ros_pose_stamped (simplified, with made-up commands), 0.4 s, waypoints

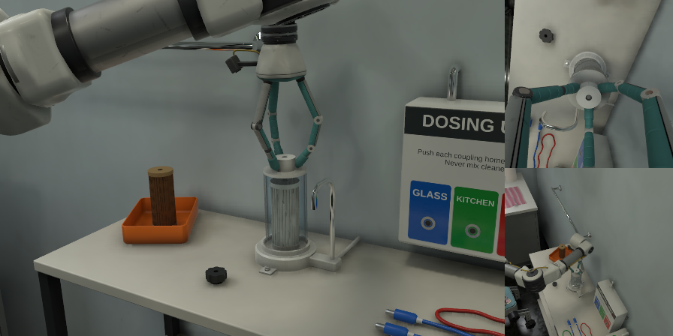R 539 -409 185, 2 -2 -100, 94 -35 2, 31, tips 0 -22 199, 19 11 199, -20 11 199. Base. Camera -349 -748 456, 87 39 -28, 40 -91 -3
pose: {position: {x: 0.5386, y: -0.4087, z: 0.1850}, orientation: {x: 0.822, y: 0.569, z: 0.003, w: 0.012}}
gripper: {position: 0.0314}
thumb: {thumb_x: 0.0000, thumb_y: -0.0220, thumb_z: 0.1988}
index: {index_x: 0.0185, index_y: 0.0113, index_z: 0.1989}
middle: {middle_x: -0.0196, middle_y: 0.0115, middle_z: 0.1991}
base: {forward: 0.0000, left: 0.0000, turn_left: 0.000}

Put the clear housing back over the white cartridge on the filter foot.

pose: {position: {x: 0.5377, y: -0.4091, z: 0.1811}, orientation: {x: 0.822, y: 0.569, z: 0.003, w: 0.012}}
gripper: {position: 0.0165}
thumb: {thumb_x: 0.0000, thumb_y: -0.0098, thumb_z: 0.1957}
index: {index_x: 0.0028, index_y: 0.0016, index_z: 0.1931}
middle: {middle_x: -0.0026, middle_y: -0.0002, middle_z: 0.1922}
base: {forward: 0.0000, left: 0.0001, turn_left: 0.000}
